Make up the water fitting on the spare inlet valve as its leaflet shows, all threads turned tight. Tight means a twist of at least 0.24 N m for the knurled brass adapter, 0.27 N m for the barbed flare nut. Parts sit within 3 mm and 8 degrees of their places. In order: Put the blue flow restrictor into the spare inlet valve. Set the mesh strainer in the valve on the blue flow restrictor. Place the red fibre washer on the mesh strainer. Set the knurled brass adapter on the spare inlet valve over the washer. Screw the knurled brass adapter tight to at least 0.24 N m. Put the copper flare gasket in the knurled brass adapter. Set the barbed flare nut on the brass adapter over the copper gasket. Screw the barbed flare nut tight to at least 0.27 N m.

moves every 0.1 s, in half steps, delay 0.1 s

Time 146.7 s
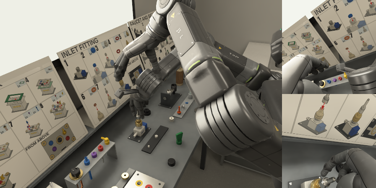C532 R489636434500600500465500594001t503536624i528560624m507545570r490542562l478541556e555577466 L496574398500600500597500477096t515512623i521394624m504394625r487393622l472396602e537562324

Rt511514498i494486496
Rt513510499i495489497
Rt513509498
Ri495490495
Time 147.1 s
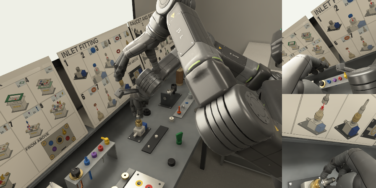C532 R490636434500600500465500594000t507538625i526558625m507545570r490542562l478541556e555577466 L496574398500600500597500477096t515512623i521394624m504394625r487393622l472396602e537562324

Rt512511496i495489495
Ri495488494
Rt511514495i495487495
Rt511515494
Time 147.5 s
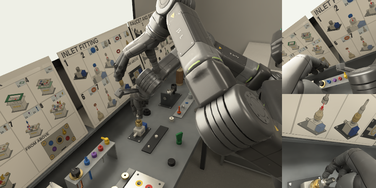C532 R489636435500600500465500594003t511535625i521561625m507545570r490542562l478541556e555577466 L496574398500600500597500477096t515512623i521394624m504394625r487393622l472396602e537562324

Ri497486495
hold
Rt502500500i498501500
Rt501496500i500504500
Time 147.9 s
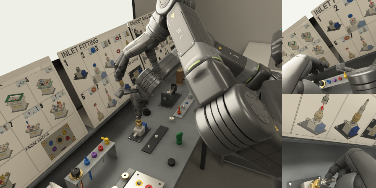C532 R489636434500600500465500594005t517534625i515563625m507545570r490542562l478541556e555577466 L496574398500600500597500477096t515512623i521394624m504394625r487393622l472396602e537562324

Rt501495500i500504500
Rt498497499i502503499
Rt492499500i507500500
Rt487503500i511497500
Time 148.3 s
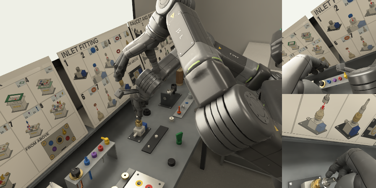C532 R489636434500600500465500594011t514530624i518566625m507545570r490542562l478541556e555577466 L495574398500600500597500477096t515512623i521394624m504394625r487393622l472396602e537562324

Rt487506500i511494500
Rt494508499i506493499
Rt503511499i499490498
Rt510514498i494487496
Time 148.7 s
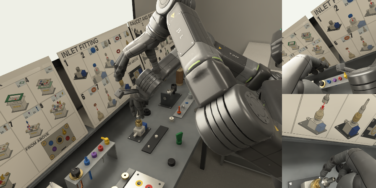C532 R489636434500600500465500594000t504538624i528558624m507545570r490542562l478541556e555577466 L496574398500600500597500477096t515512623i521394624m504394625r487393622l472396602e537562324

Rt511514497i494486495
Rt512509498i495490496
Rt512509498
Rt513510497i495490496
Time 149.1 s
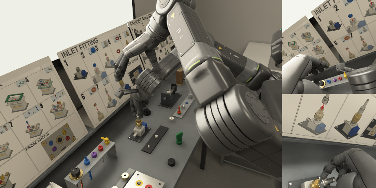C532 R489636434500600500465500594000t506538624i525558624m507545570r490542562l478541556e555577466 L496574398500600500597500477096t515512623i521394624m504394625r487393622l472396602e537562324

Rt512511496i495489496
Rt512513495i495488495
Ri495488495
Rt511515494
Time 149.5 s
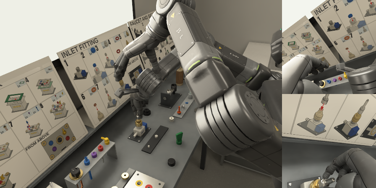C532 R489636435500600501465499594003t512534625i519561625m507545570r490542562l478541556e555577466 L496574398500600500597500477096t515512623i521394624m504394625r487393622l472396602e537562324

Rt509516494i499486495
hold
Rt501498500i499503500
Rt501495500i499505500
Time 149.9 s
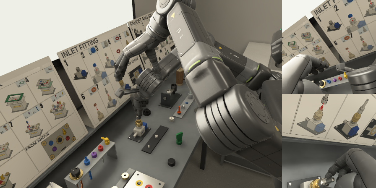C532 R490636435500600501465499594005t517534624i516562625m507545570r490542562l478541556e555577466 L496574398500600500597500477096t515512623i521394624m504394625r487393622l472396602e537562324

Rt499495500i500505500
Rt494498500i505502500
R503498500t488502500i510499500
Rt486505500i512495500
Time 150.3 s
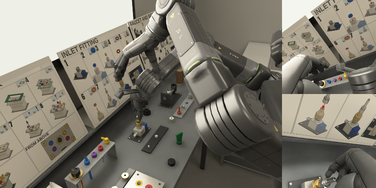C532 R489636434500600500465500594010t511530625i521566625m507545570r490542562l478541556e555577466 L495574398500600500597500477096t515512623i521394624m504394625r487393622l472396602e537562324

Rt491507500i508494500
Rt500509499i501491499
Rt508513498i495487497
Rt511514497i494485495
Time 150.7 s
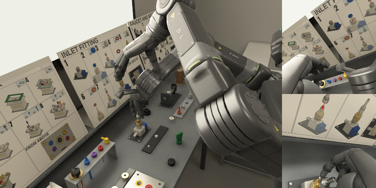C532 R489636434500600500465500594000t504538624i527558625m507545570r490542562l478541556e555577466 L496574398500600500597500477096t515512623i521394624m504394625r487393622l472396602e537562324

Rt513510498i495489496
hold
Rt513510497i495490495
Ri495489495
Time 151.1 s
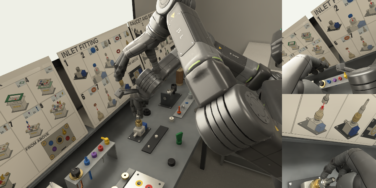C532 R490636434500600500465500594000t508537625i525559625m507545570r490542562l478541556e555577466 L496574398500600500597500477096t515512623i521394624m504394625r487393622l472396602e537562324

Rt512513495i495488494
Ri495487495
Rt510515494
Rt509516494i498485495
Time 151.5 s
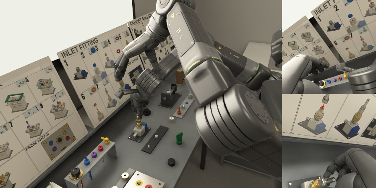C532 R489636434500600500465500594004t514534625i518562625m507545570r490542562l478541556e555577466 L496574398500600500597500477096t515512623i521394624m504394625r487393622l472396602e537562324

hold
Rt502499500i498501500
Rt501496500i499504500
Rt500495500
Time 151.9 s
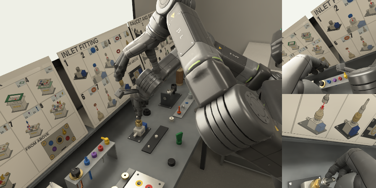C532 R489636434500600500465500594007t517532625i515564625m507545570r490542562l478541556e555577466 L496574398500600500597500477096t515512623i521394624m504394625r487393622l472396602e537562324

Rt497497499i503502499
Rt490500500i508500500
Rt487504500i512497500
Rt488506500i511495500
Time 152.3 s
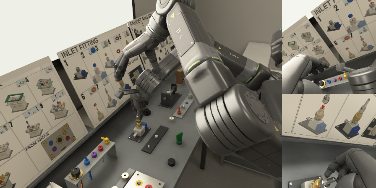C532 R489636434500600500465500594009t508531624i523565625m507545570r490542562l478541556e555577466 L496574398500600500597500477096t515512623i521394624m504394625r487393622l472396602e537562324

Rt496508499i504493499
Rt505511499i497489498
Rt511514498i494485496
Rt513510499i495489497
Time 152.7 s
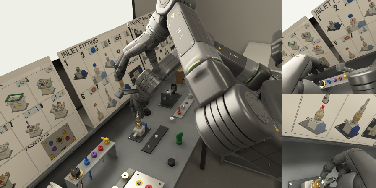C532 R489636434500600500465500594000t505538624i527557625m507545570r490542562l478541556e555577466 L496574398500600500597500477096t515512623i521394624m504394625r487393622l472396602e537562324

Rt512509498i495490496
Rt512509497
Rt511511496i495489495
Rt511512496i495488495
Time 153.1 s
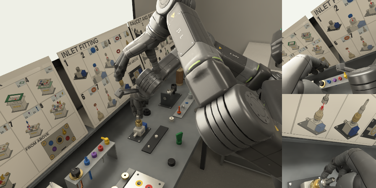C532 R489636435500600500465500594001t508536624i524559625m507545570r490542562l478541556e555577466 L496574398500600500597500477096t515512623i521394624m504394625r487393622l472396602e537562324

Rt511513495
Rt511514495i496487495
Rt510515494i497486494
hold
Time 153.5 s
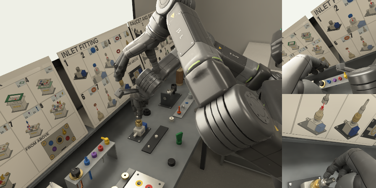C532 R489636435500600500465500594004t514534624i517562625m507545570r490542562l478541556e555577466 L496574398500600500597500477096t515512623i521394624m504394625r487393622l472396602e537562324

Rt502500500i498500500
Rt500497500i499503500
Rt500495500i499505500
R503500500t499496499i502503499
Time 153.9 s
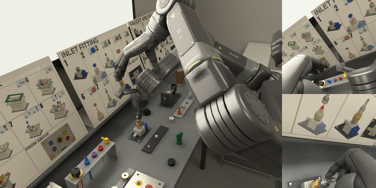C532 R489636434500600500465500594008t516531624i515565625m507545570r490542562l478541556e555577466 L495574398500600500597500477096t515512623i521394624m504394625r487393622l472396602e537562324

Rt494499500i507501500
Rt488503500i511497500
Rt487506500i511495500
Rt493507500i506494500
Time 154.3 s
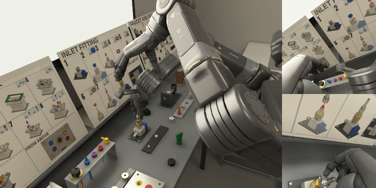C532 R490637434500600500465500594007t505532624i526564625m507545570r490542562l478541556e555577466 L496574398500600500597500477096t515512623i521394624m504394625r487393622l472396602e537562324

Rt502510499i500491498
Rt509513498i495487496
Rt511514497i493485495
Rt513509499i495490497
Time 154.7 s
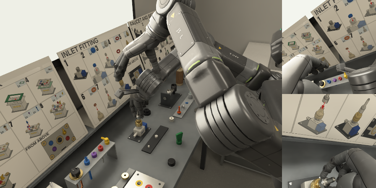C532 R489636434500600500465500594000t505539624i526558624m507545570r490542562l478541556e555577466 L496574398500600500597500477096t515512623i521394624m504394625r487393622l472396602e537562324

hold
hold
Rt510510497
Ri496489496
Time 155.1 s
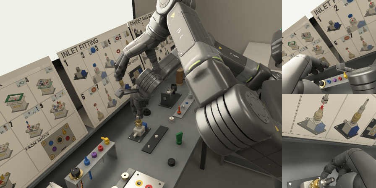C532 R490636435500600500465500594000t508537625i525559625m507545570r490542562l478541556e555577466 L496574398500600500597500477096t515512623i521394624m504394625r487393622l472396602e537562324

Rt510511497
hold
Ri497489496
hold
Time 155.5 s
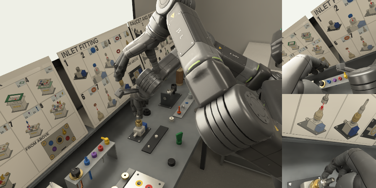C532 R490636435500600501465499594001t509536625i523559625m507545570r490542562l478541556e555577466 L496574398500600500597500477096t515512623i521394624m504394625r487393622l472396602e537562324

R501502499t504512497i498490496
Rt498504498i501497498
Rt494498499i504503499
Rt497497499i503504500
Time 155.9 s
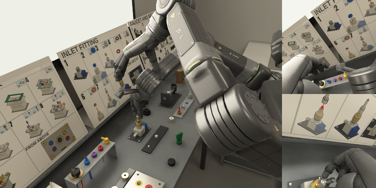C532 R489636434500600500465500594002t506535624i525561625m507545570r490542562l478541556e555577466 L495574398500600500597500477096t515512623i521394624m504394625r487393622l472396602e537562324

Rt501496500i498505500
Rt507495500i493505500
Rt510496500i491503500
Rt499500500i501500500
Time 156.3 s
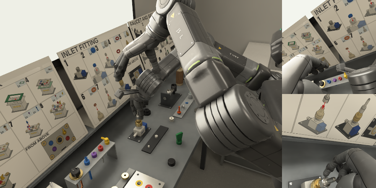C532 R489637434500600500465500594010t512530624i519567625m507545570r490542562l478541556e555577466 L496574398500600500597500477096t515512623i521394624m504394625r487393622l472396602e537562324

Rt500499500i499499500m500499502r500499501
Rt503498500i496499500m499499504r499500502l501498503
hold
Rt503505500i497501500r500499503l500499503
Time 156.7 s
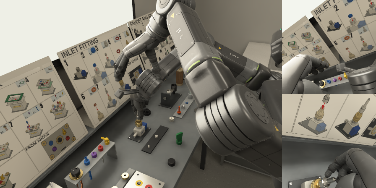C532 R489637434500600500465500594011t514528624i516566625m506544574r490542564l479539558e555577466 L496574398500600500597500477096t515512623i521394624m504394625r487393622l472396602e537562324

Rt501505500i499498500
Rl500500501
Rt500499500i500497500
Rt500501500i500501500
Rt501507498i501496499m500500499r500500499l500500499
Rt501512496i501490497m500500497r500500497l501500497
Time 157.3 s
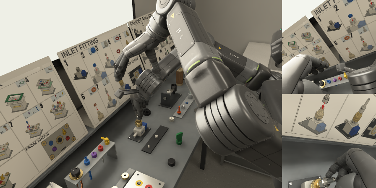C532 R489637434500600500465500594007t515532624i516565625m506544574r490540566l478539559e555577466 L496574398500600500597500477096t515512623i521394624m504394625r487393622l472396602e537562324

Rt501514495i501487496
Rt501513496m500500497r500500497l501501497
Rt501510497i502490497m500500497r500500497
Rt500506499i501495499m500500497r500500497l500500498
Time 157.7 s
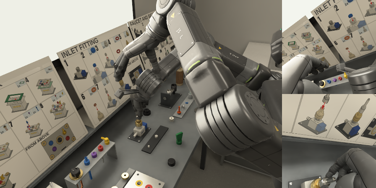C532 R489636434500600500465500594005t515534624i515564624m506544570r490540562l479540556e555577466 L496574398500600500597500477096t515512623i521394624m504394625r487393622l472396602e537562324

Rt500504499i501497499m500500497r500500497l500500498
Rm500500497l500500498
Rm500500497r500501498l500501498
Rm500501498
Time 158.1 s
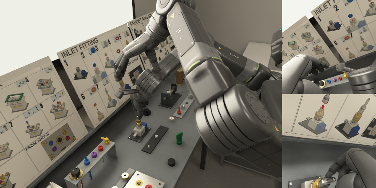C532 R489636434500600500465500594006t515533624i516564624m506544566r490541558l479540553e555577466 L496574398500600500597500477096t515512623i521394624m504394625r487393622l472396602e537562324

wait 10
R503498503
hold
hold
Rt502515495i502486495
Rt501503499i501497499m500500502r500500501l500500501
Rt500495500i500506500m500500503r500500502l500500502
